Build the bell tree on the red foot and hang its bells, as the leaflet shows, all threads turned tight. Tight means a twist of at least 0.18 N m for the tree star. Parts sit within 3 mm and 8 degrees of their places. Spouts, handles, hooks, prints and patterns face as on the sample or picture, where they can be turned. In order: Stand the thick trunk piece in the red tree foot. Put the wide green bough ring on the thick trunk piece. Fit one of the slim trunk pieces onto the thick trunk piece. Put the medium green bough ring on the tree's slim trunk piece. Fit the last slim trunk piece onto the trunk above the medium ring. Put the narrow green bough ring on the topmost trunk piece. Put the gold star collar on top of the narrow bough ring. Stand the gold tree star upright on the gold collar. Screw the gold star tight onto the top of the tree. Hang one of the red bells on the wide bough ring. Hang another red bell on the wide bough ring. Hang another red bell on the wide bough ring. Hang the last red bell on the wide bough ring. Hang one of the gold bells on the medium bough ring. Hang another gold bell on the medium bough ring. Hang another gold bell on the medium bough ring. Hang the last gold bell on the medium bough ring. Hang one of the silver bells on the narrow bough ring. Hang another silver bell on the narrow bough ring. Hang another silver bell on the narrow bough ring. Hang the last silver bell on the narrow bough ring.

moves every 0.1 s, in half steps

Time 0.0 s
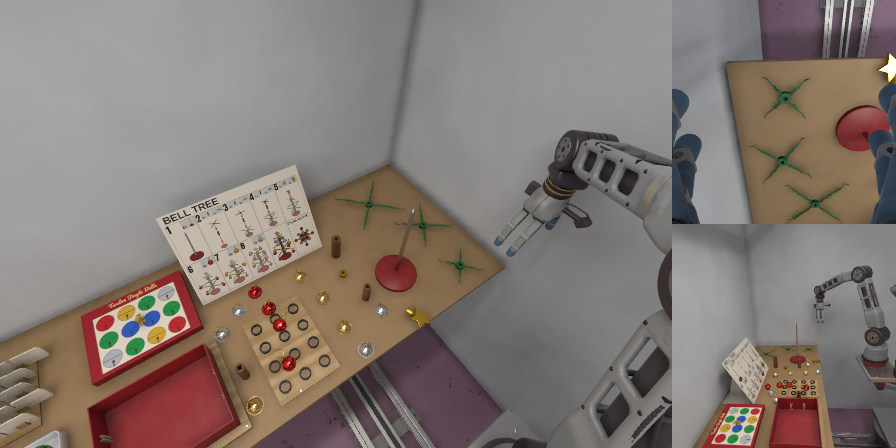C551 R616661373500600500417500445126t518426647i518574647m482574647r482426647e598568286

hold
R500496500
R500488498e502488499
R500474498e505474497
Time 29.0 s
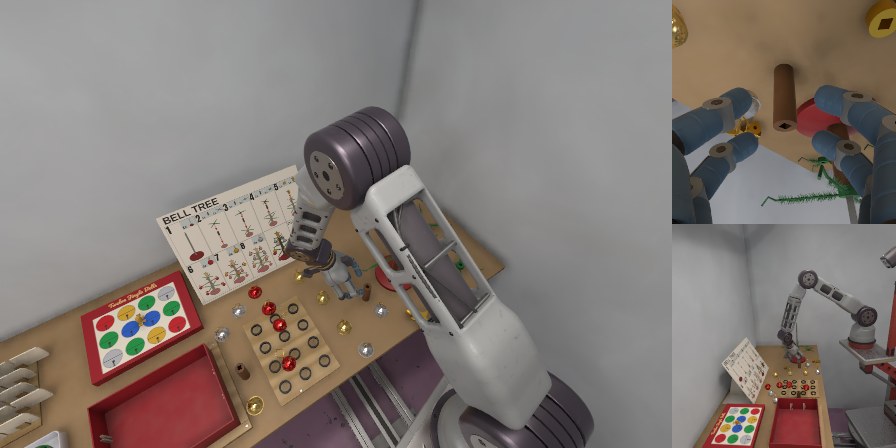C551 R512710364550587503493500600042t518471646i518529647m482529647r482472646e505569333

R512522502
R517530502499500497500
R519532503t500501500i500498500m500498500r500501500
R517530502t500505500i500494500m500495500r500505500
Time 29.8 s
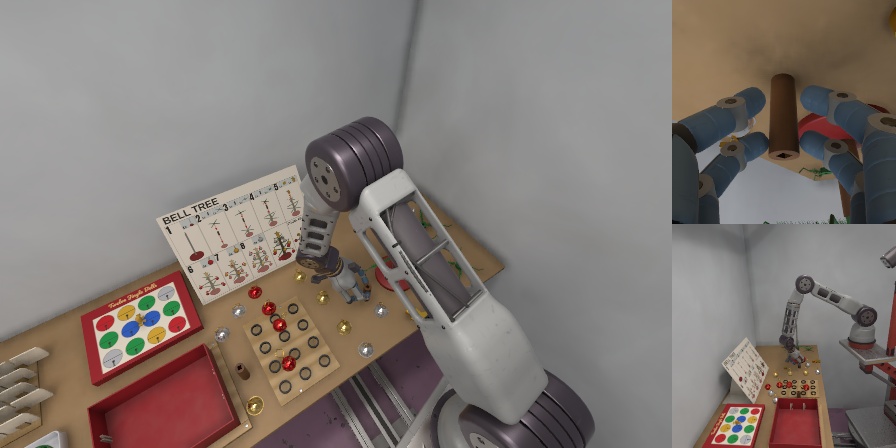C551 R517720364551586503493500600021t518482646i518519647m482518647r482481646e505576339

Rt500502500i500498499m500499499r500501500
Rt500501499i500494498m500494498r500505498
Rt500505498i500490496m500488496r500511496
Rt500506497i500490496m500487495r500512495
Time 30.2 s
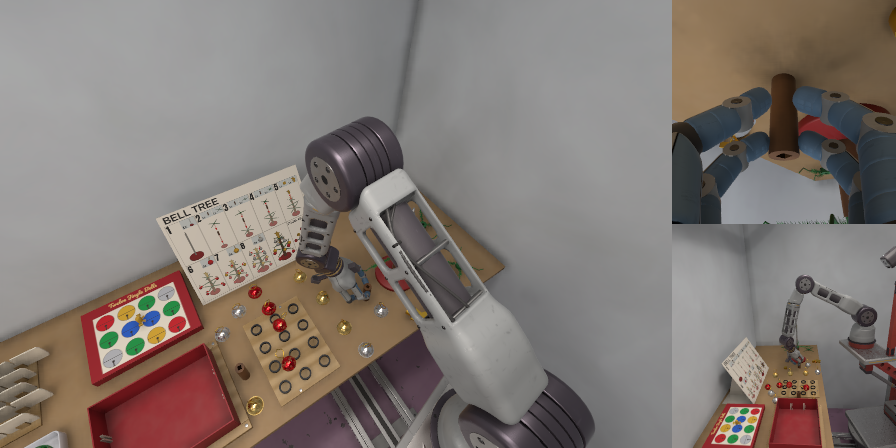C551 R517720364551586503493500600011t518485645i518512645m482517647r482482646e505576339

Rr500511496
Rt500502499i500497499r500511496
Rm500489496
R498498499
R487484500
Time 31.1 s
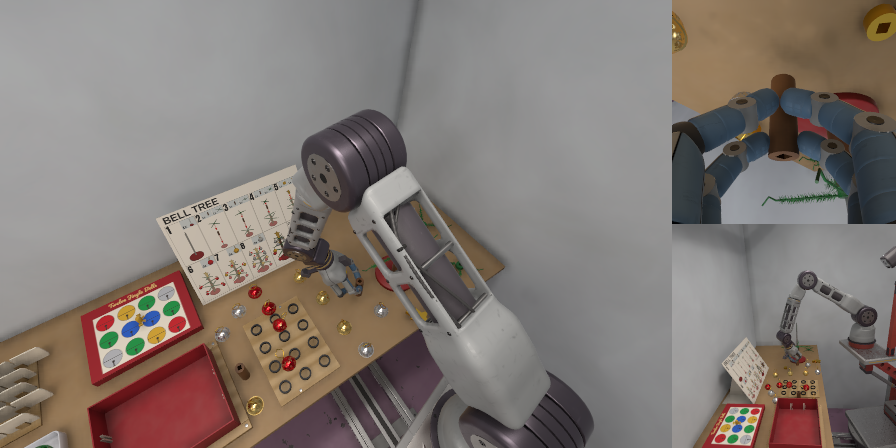C551 R509709364551586502495500600000t518490644i518506643m482516646r482482646e504569333

R451406508501522498500
R480394517499524497500
R515386526496522498500
R548386534498518499500
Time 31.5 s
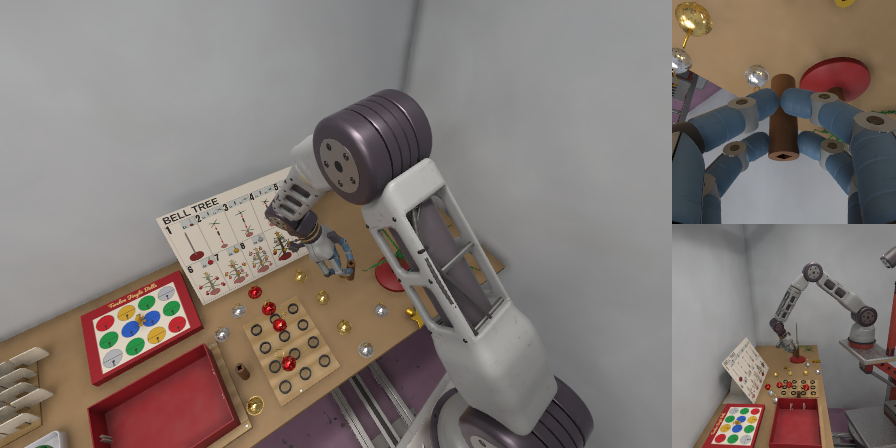C551 R505687368551586494511500599000t518490644i518506643m482516646r482482646e511558327

R562392537499514497500
R572396540502510496500
R573400541502508496500
R576402540503508499500
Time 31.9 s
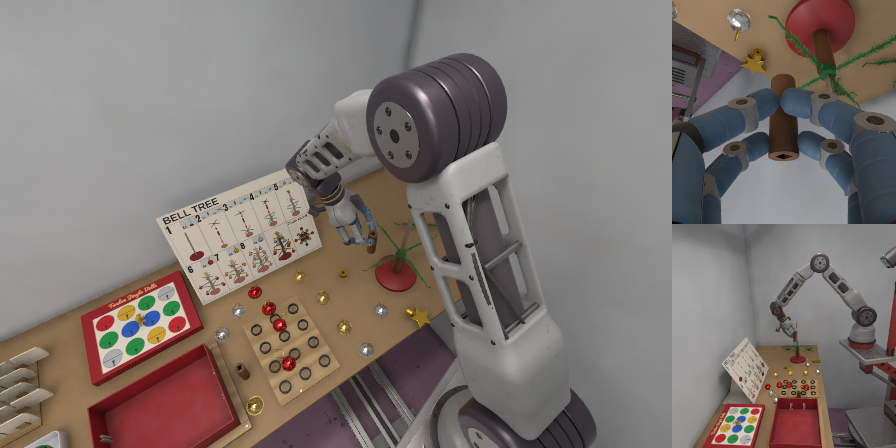C551 R519664376552585490519500598000t518490644i518506643m482516646r482482646e525547324

R575404542503510499500
R576402540504512497500
R573404541503512499500
R567410536499514502500
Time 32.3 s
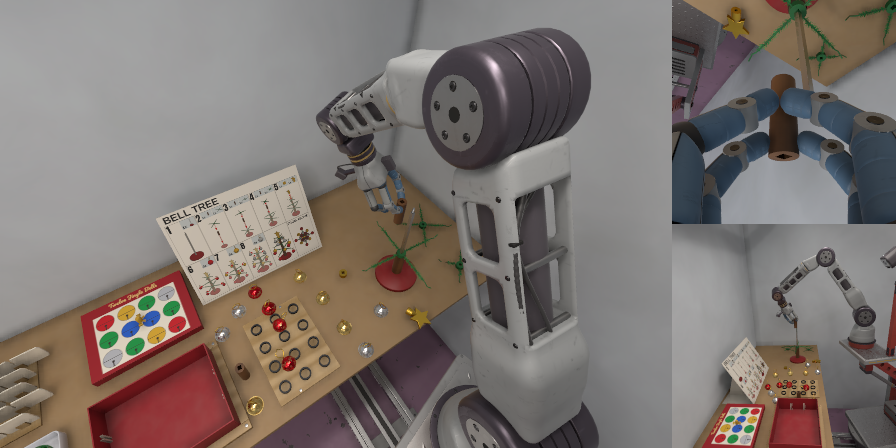C551 R533646383551585488526498596000t518490644i518506643m482516646r482482646e538540319

R555426529496514503500
R535470519496510503500
R518512509496506503500
R504524505
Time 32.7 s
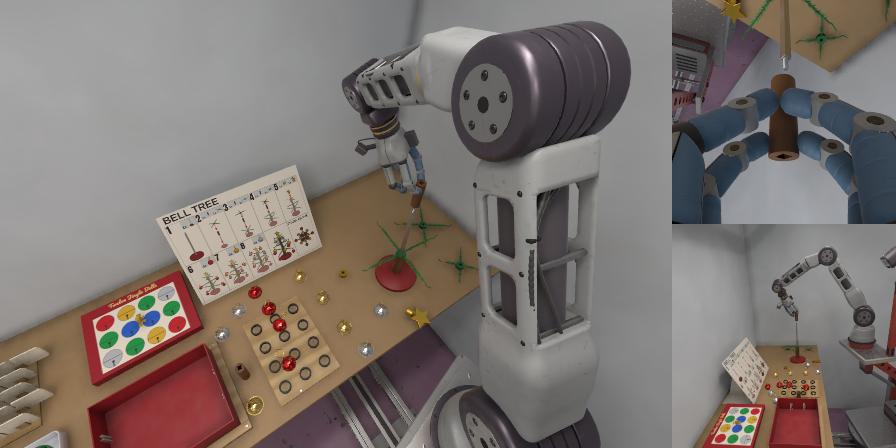C551 R543636389547586482535501594000t518490644i518506643m482516646r482482646e543539321

hold
R501502498
hold
R500500500
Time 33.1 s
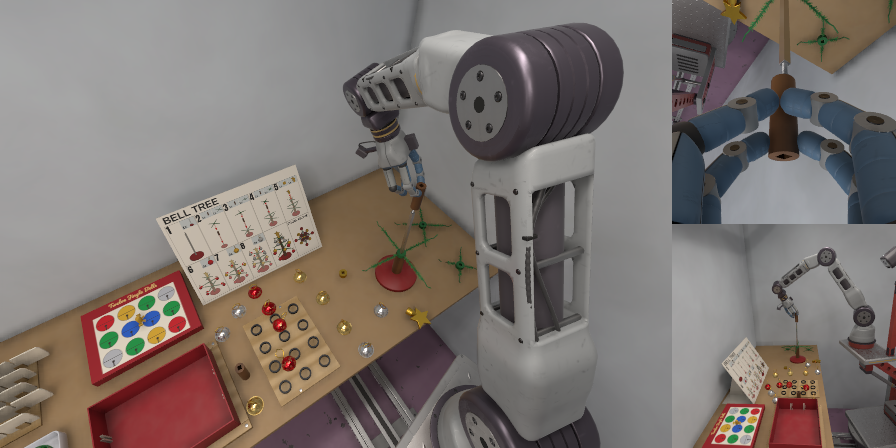C551 R543637389547586481535501594000t518490644i518506643m482516646r482482646e543540321

hold
hold
R499508502501500498500
R496516503499500497500
R496520503499500497500
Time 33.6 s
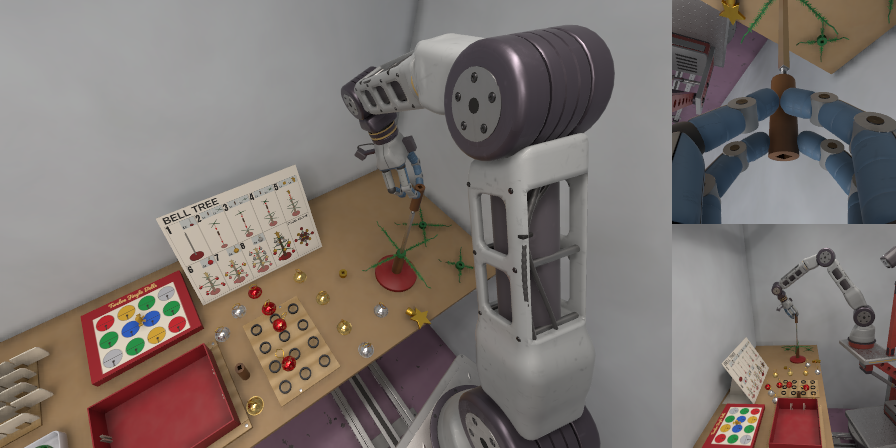C551 R543640389548586481535501594000t518490644i518506643m482516646r482482646e542541322

R499520502
R500520500
R500522500
R500522500
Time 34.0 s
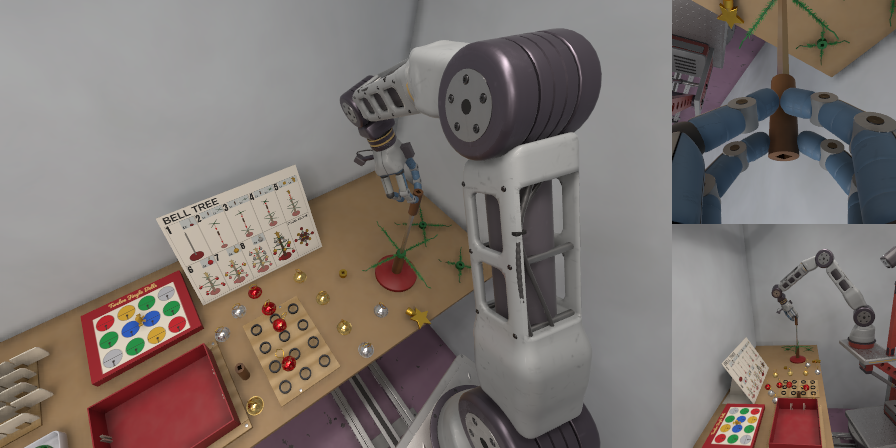C551 R543644389548586481535501594000t518490644i518506643m482516646r482482646e541542324

R500520500
R500512500
hold
hold
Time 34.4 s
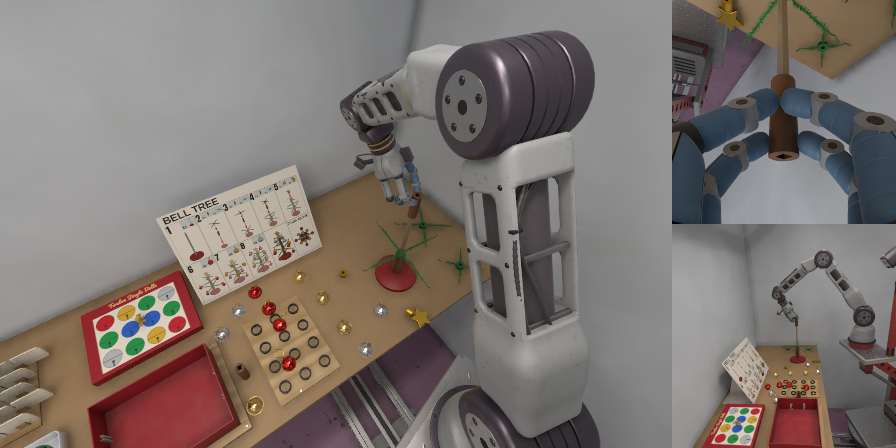C551 R543646389548586481535501594000t518490644i518506643m482516646r482482646e541543325

R500520500
R500544500
R499570502
R500584500
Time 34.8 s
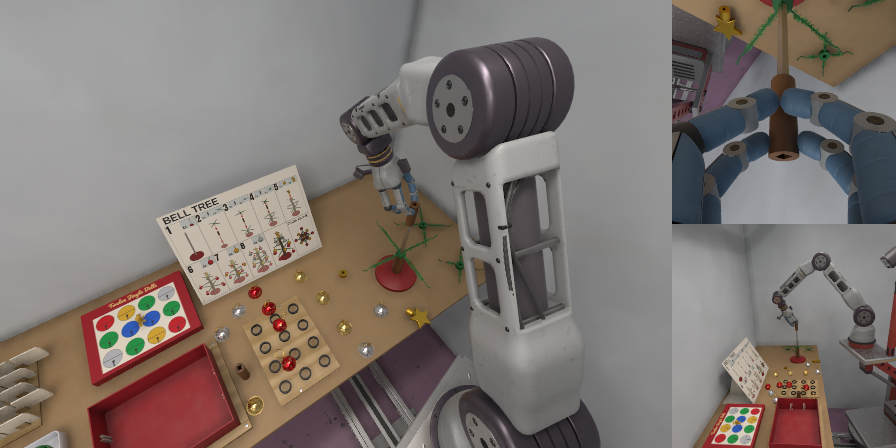C551 R543657389548585481535501594000t518490644i518506643m482516646r482482646e540546329

R500592500
R500592500
R499592502
R499588502
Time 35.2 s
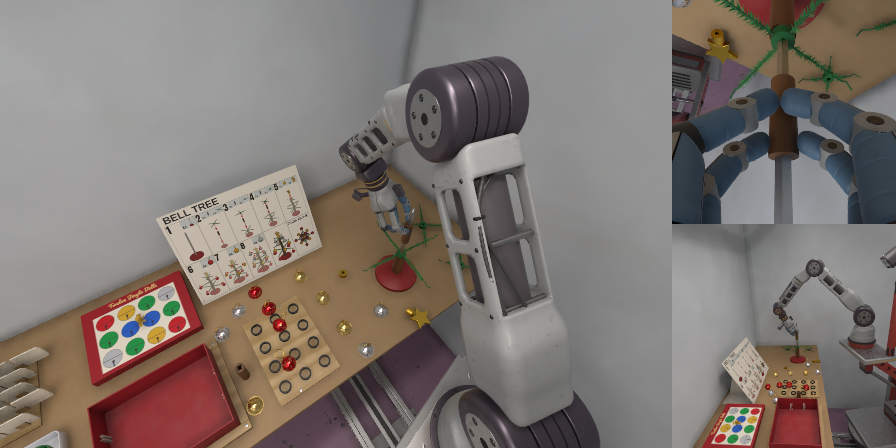C551 R543676389549585481535501594000t518490644i518506643m482516646r482482646e536554338

R500572500
R500556500
R500540500
R500530500
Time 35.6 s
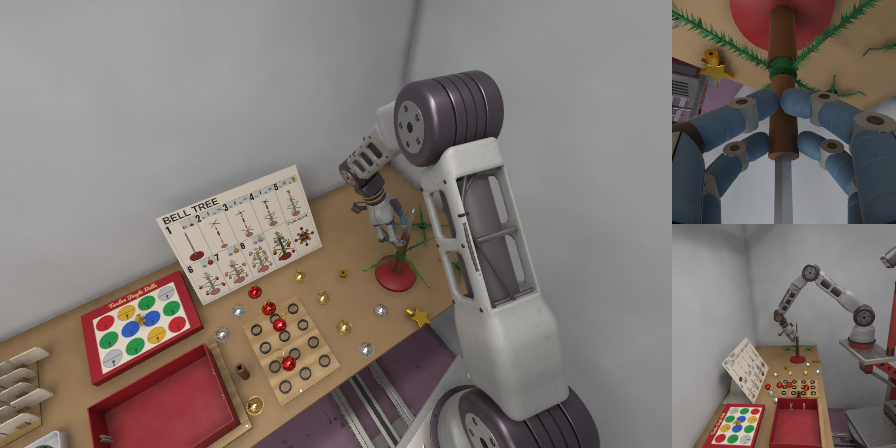C551 R543687389548585481535501594000t518490644i518506643m482516646r482482646e534561344

R500514500t500496502i500505502m500494498r500506498
Rt500489503i500514504m500503500r500498500
R500500500t500485503i500519504m500510501r500492501
Rt500488501i500516502m500510500r500491500
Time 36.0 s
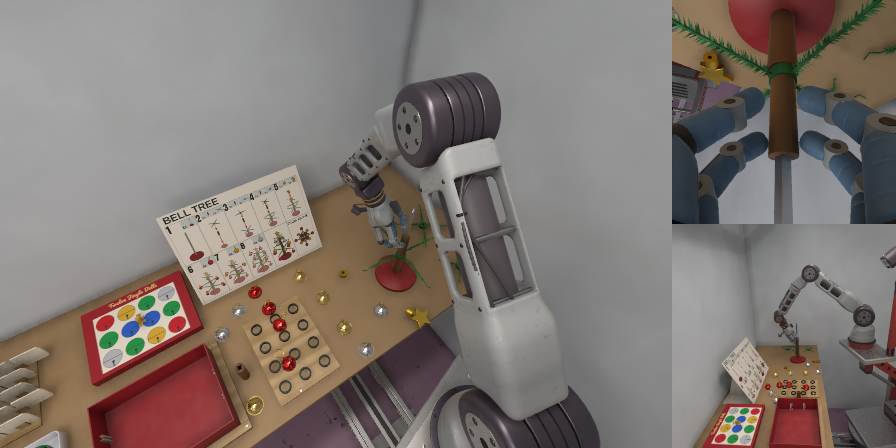C551 R543689389548586481535501594027t518477647i518520646m482522647r482478647e534562344

Rm500508500r500493500
Rm500503500r500497500
hold
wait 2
R488484505
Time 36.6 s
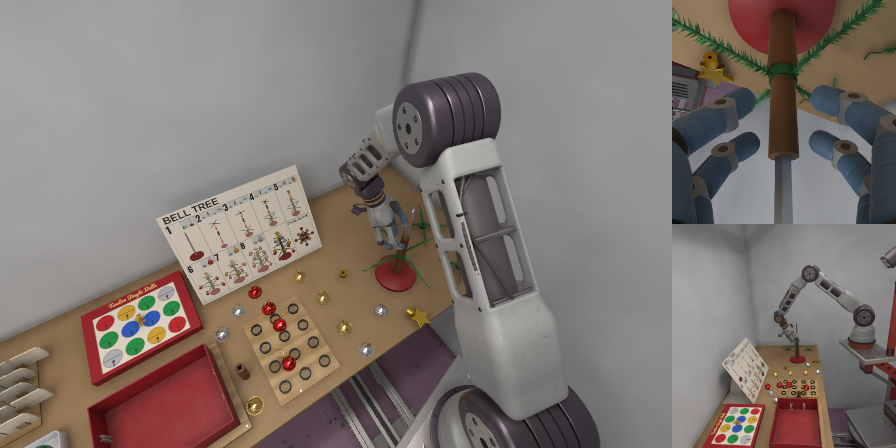C551 R543689389548586481535501594037t518473646i518526646m482527647r482473647e534562344

R477468510
R464450517502504501500
R465444524505510503500
R486468531517528507500
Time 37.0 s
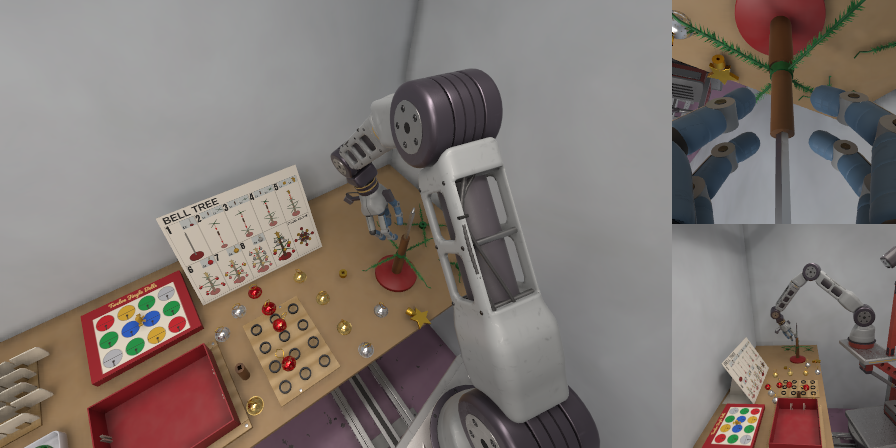C551 R537681392547586481537500593037t518473646i518526646m482527647r482473647e533559341

R513504536524546510500t500498500i500502500m500502500r500498500
R531528539527556514500t500496500i500504500m500504500r500496500
R535534541527560514500i500504500
R538536540524562515500
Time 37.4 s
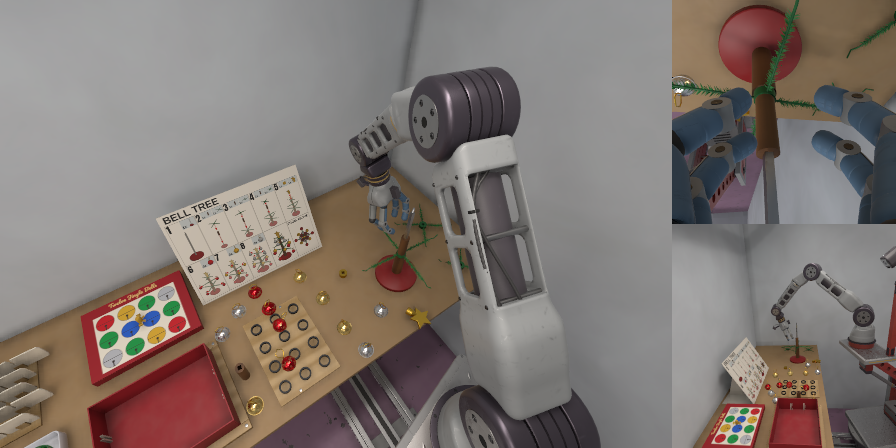C551 R540683401532593483570489570043t518470646i518529646m482530647r482470647e540560345

R538536538521562516500
R538534538519562515500
R537532538517562516500
R536532535515564515500
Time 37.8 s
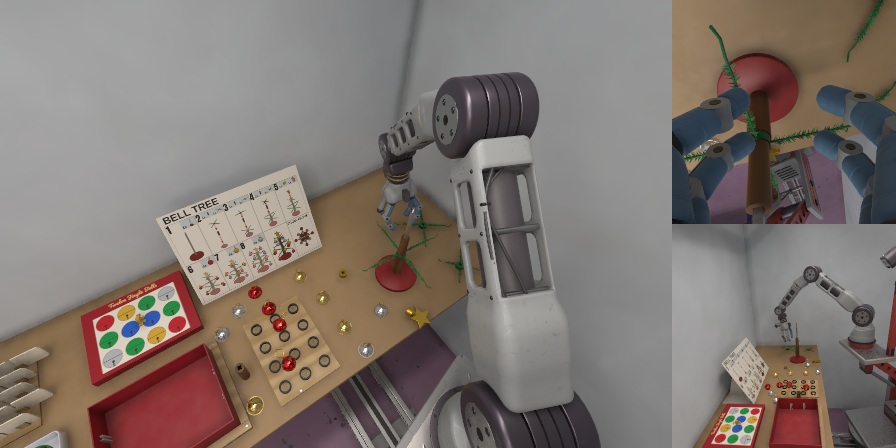C551 R548691409514598485595491530045t518469646i518531646m482530647r482469647e550564350

R536530530513564514500
R535530528511564513500
R535526528511564513500
R534526525510564515500
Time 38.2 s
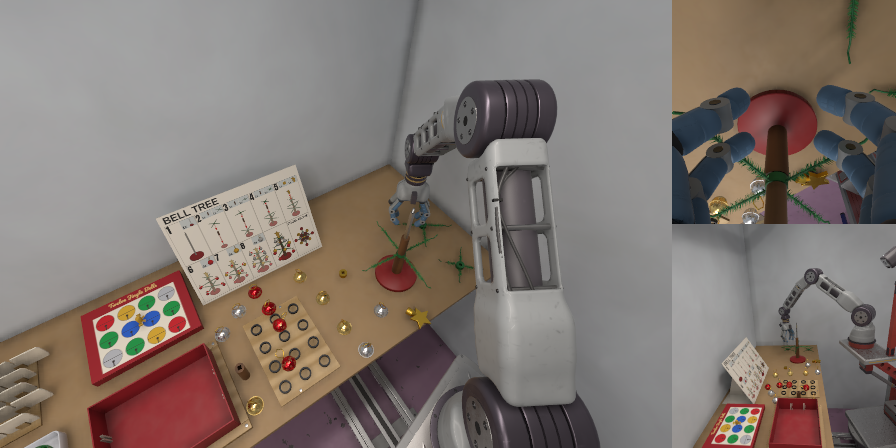C551 R555697415499600491598500482045t518469646i518531646m482531647r482469647e559568354

R533526522510564515500
R534524520508564515500
R533520520508564515500
R531520519507564517500
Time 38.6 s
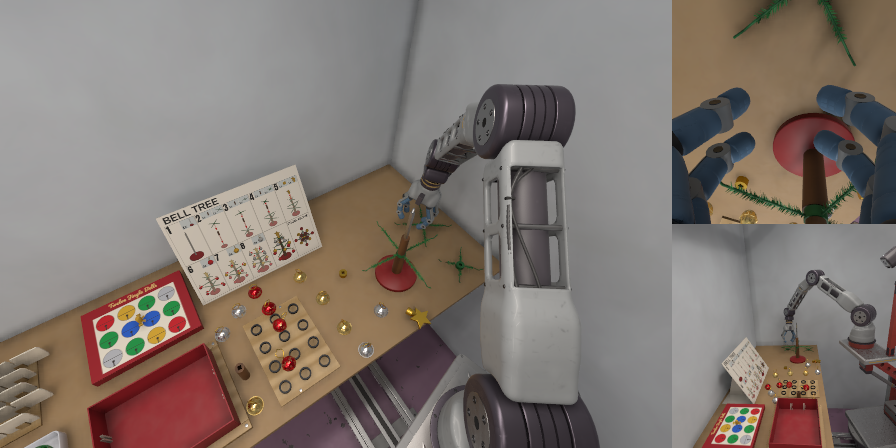C551 R561702420486599501578512439045t518469646i518531646m482531647r482469647e568571356

R530520516506564519500
R531520514505564521500
R532518512505564521500
R532516512502564522500
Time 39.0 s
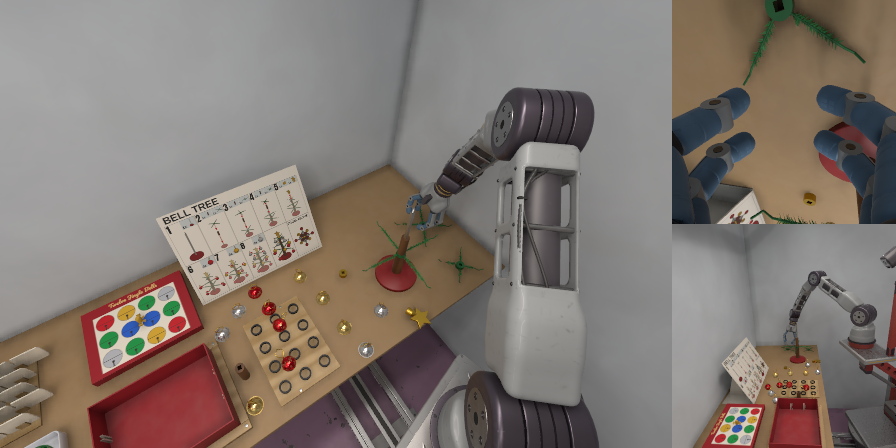C551 R567706424475596514539523411045t518469646i518531646m482531647r482469647e575573356

R530516511501562523500
R530516511502560526500
R530518511500560530500
R530516511497560530500
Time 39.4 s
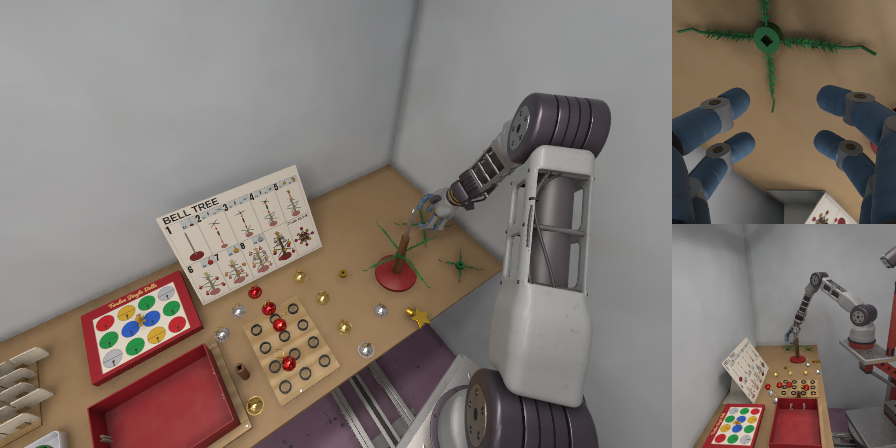C551 R574710427467590528491526404045t518469646i518531646m482531647r482469647e583575356

R529516513497558532500
R530516511496556537500
R529518513496554538500
R524522515495550536500
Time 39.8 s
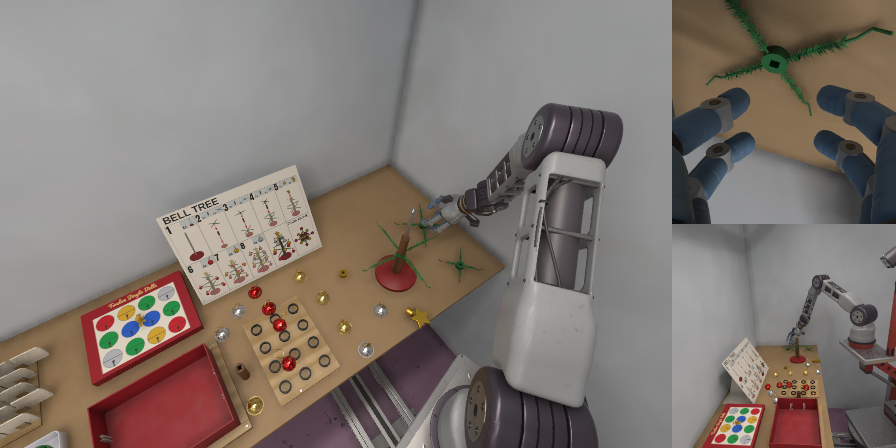C551 R579713429460583539452517414045t518469646i518531646m482531647r482469647e591581357

R516528517494544533500
R506530519497530523500
R497528519498516512500
R493518512499506506500
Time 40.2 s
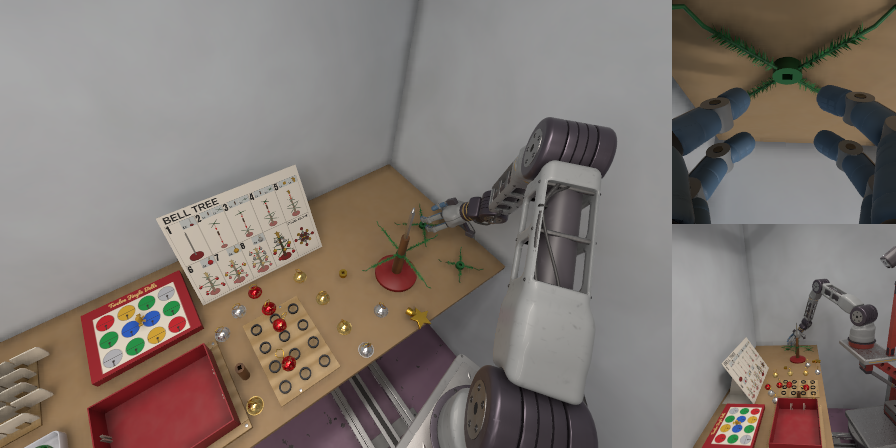C551 R581719434455576548428501431045t518469646i518531646m482531647r482469647e595589360

hold
hold
hold
R494512503
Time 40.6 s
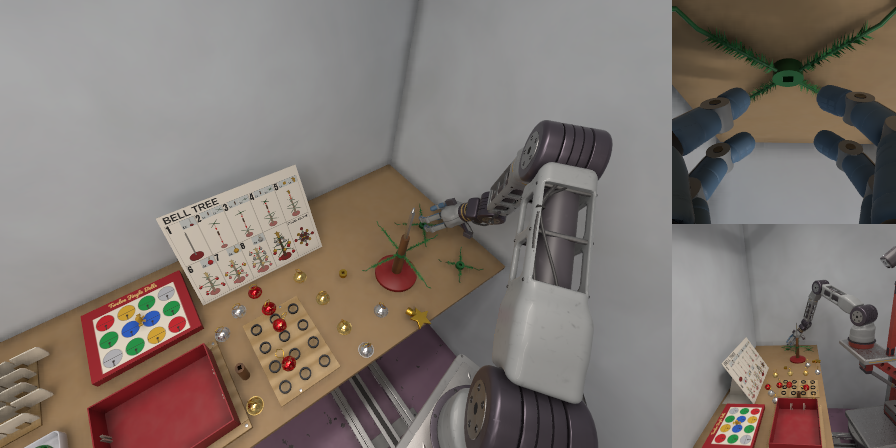C551 R581720434455575548427500431045t518469646i518531646m482531647r482469647e595590360

R486524509500502500500
R480532512
R482530513t500501500i500498500m500498500r500502500
R484528514t500505500i500495500m500494500r500505500
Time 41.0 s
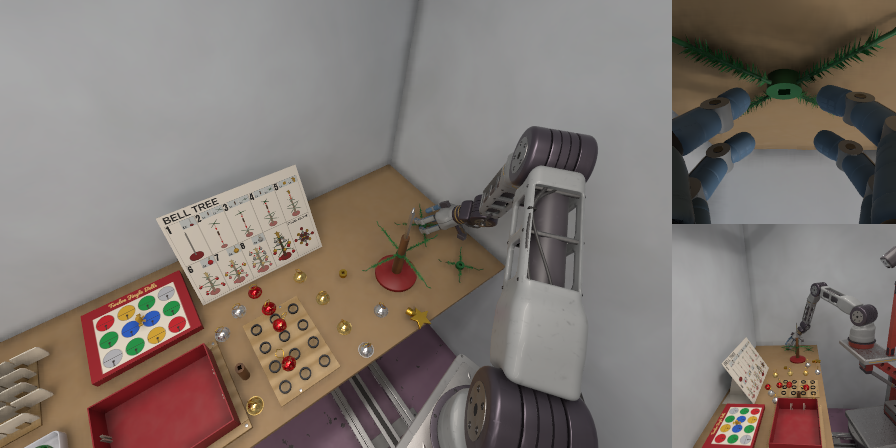C551 R577726436455575548427500432045t518469646i518530646m482530647r482469647e593595363

R486522513t500508500i500492500m500491500r500509500
R492512507t500510500i500490500m500489500r500511500
Rt500510500i500490500m500495500r500510500
R500502500t500504500i500495500m500494500r500505500
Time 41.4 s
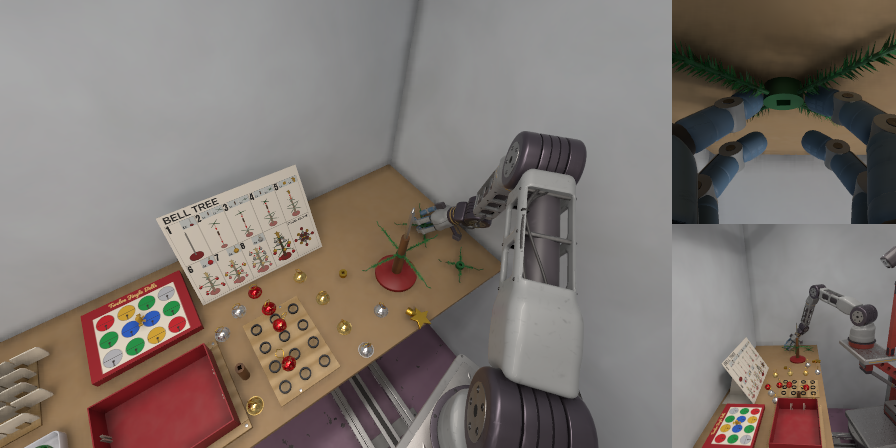C551 R576728438455575548427500432025t518480646i518521647m482520647r482480647e591598364

Rt500499500i500499500m500499500r500501500
Rt500503499i500494498m500494498r500504498
Rt500507497i500489496m500490496r500509496
Rt500509497i500488496m500489496r500510496
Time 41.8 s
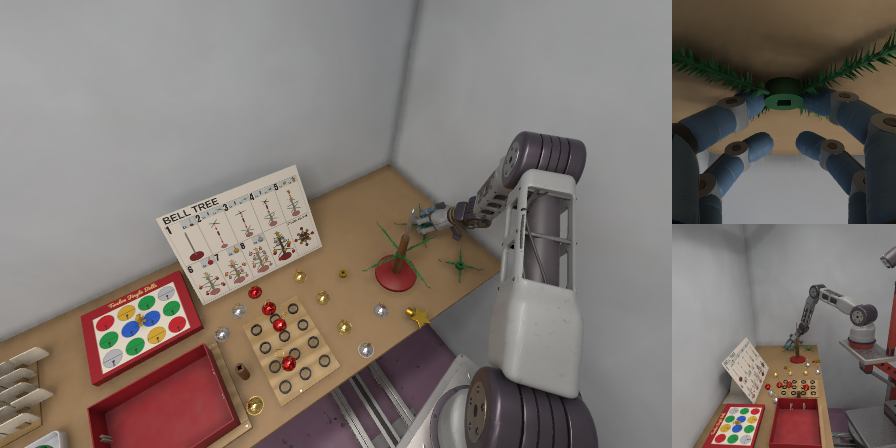C551 R575729438455575548427500432023t518481646i518520646m482514645r482485645e591598364

Ri500488496r500508497
Rt500507498i500489497m500497499r500503499
Rt500508498i500488497r500502500
R502498501m500499500
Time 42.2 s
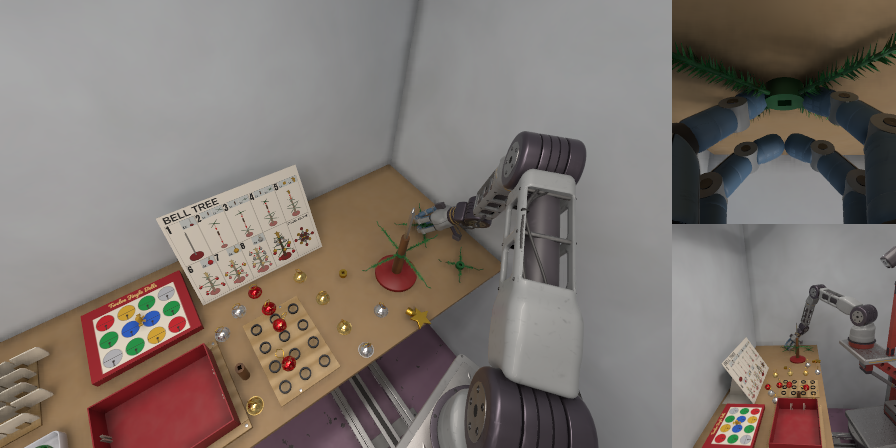C551 R576729438455575548427500432022t518482646i518520646m482508643r482492643e591598364

R502482501
R498460499t500506498i500490497m500501501r500499501
R489436499499494497500t500504499i500494498m500505502r500495502
R478420499499486493500t500503499i500495499m500506502r500494502
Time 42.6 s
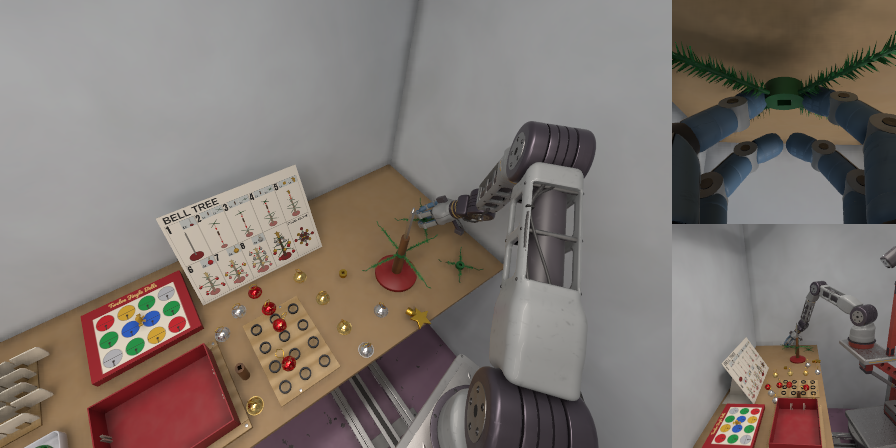C551 R574719438455576547428501430023t518481647i518520647m482510644r482490644e590591362

R458410498499474488500
R439406495498462483500
R429402489496454482500i500494498m500500499r500499500
R426400481496450482500m500499500
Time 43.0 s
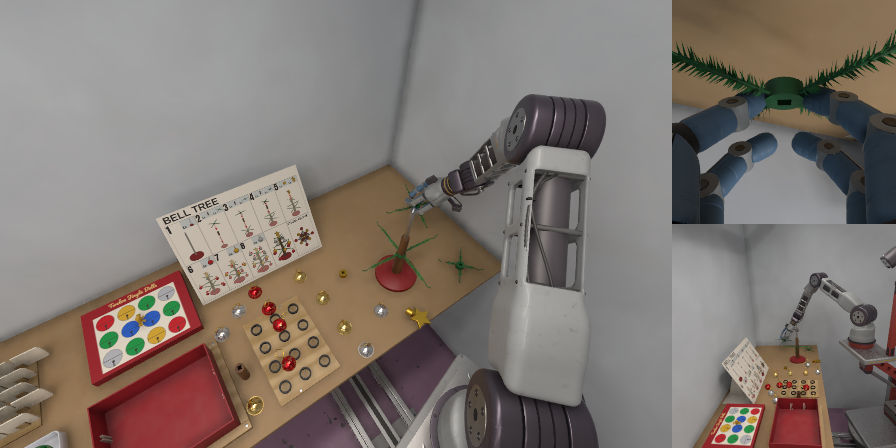C551 R561699436453582533451507413023t518481647i518520647m482513645r482487645e581576357

R433400469492450485500t500505498i500492497m500498499r500502499
R438400458489452487500t500506498i500492497m500497499r500503499
R448400448487454491500t500507498i500491497m500497499r500504499
R455400440485456494500t500508497i500490497m500496499r500504499
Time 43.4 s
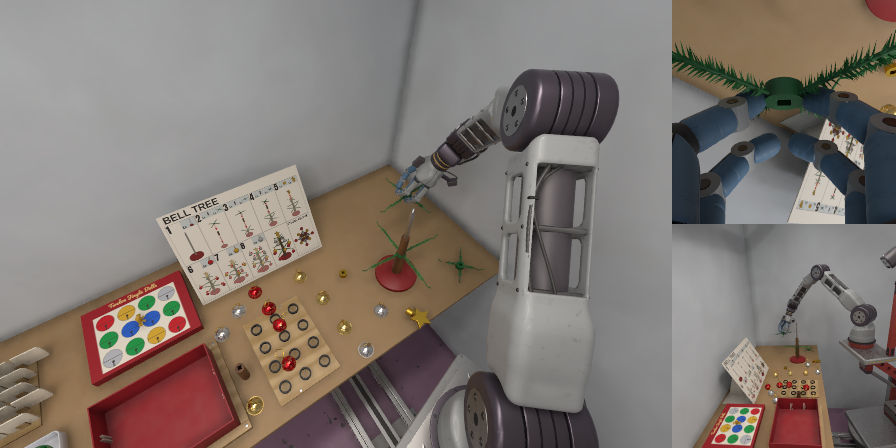C551 R549678426453588510484503401023t518481647i518520646m482510644r482490644e572562349

R462402435483456498500i500488497m500496499r500504499
R468404429484456501500i500488496r500503499
R476408422487456507500
R487410414491456513500
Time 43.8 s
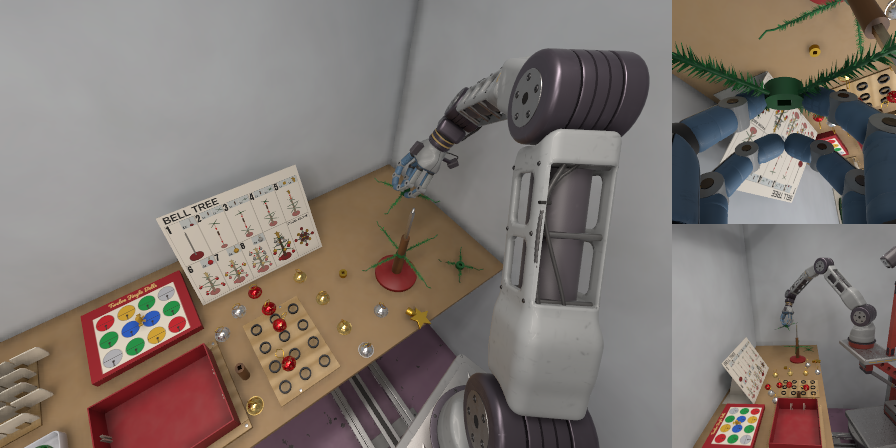C551 R543657410452587487515494401022t518481646i518520646m482507643r482492643e568552340

R500418410494456520500
R508426407498458526500
R512444413499464527500
R512466427499470522500
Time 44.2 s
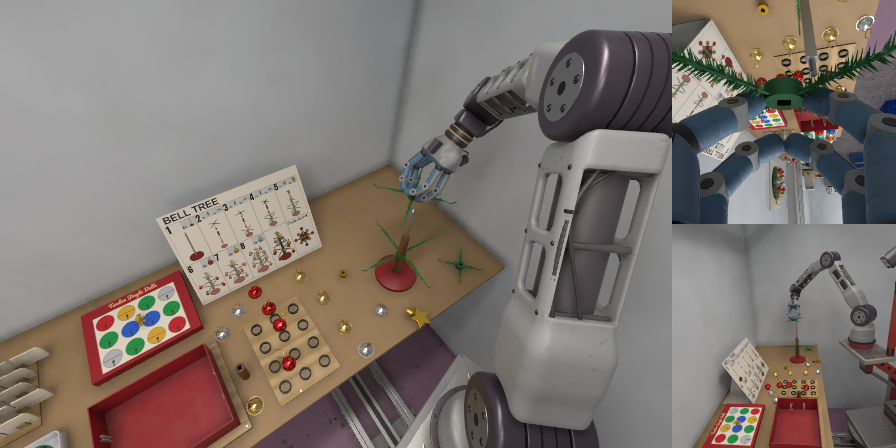C551 R545643391445579472543498410022t518481646i518520646m482507643r482492643e570543329

R508498455499480515500
R505524478499490511500t500507498i500490497m500501500r500499500
R502524492t500506498i500492498m500503501r500498501
Rt500503499i500495499m500506502r500494502
